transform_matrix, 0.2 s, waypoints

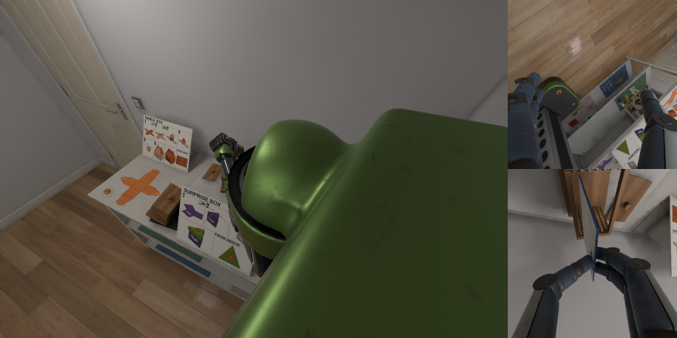R 482 -760 1098, 37 -47 -81, 89 43 16, 0, tips 0 -6 144, 12 7 146, -12 7 146. L 370 591 1026, 38 -33 -86, 70 -51 50, 126, tips 0 75 145, 12 -74 147, -12 -74 147. Base. Head -67 46. Camera 65 -74 1816, 28 -64 -72, -92 -40 0
right matrix: -0.273 0.889 0.368 0.482 0.773 0.430 -0.466 -0.760 -0.572 0.157 -0.805 1.098; gripper: 0.000; thumb: 0.000 -0.006 0.144; index: 0.012 0.007 0.146; middle: -0.012 0.007 0.146
left matrix: 0.610 0.696 0.379 0.370 0.792 -0.512 -0.333 0.591 -0.037 0.503 -0.863 1.026; gripper: 0.126; thumb: 0.000 0.075 0.145; index: 0.012 -0.074 0.147; middle: -0.012 -0.074 0.147
base: 0.000 0.000 0.000
head: -1.162 0.801

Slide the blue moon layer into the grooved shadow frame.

right matrix: -0.275 0.890 0.363 0.480 0.773 0.430 -0.467 -0.756 -0.572 0.152 -0.806 1.086; thumb: 0.000 0.023 0.124; index: 0.012 -0.019 0.131; middle: -0.012 -0.019 0.131
left matrix: 0.615 0.692 0.377 0.370 0.788 -0.519 -0.332 0.591 -0.034 0.502 -0.864 1.026
base: 0.000 0.000 0.001
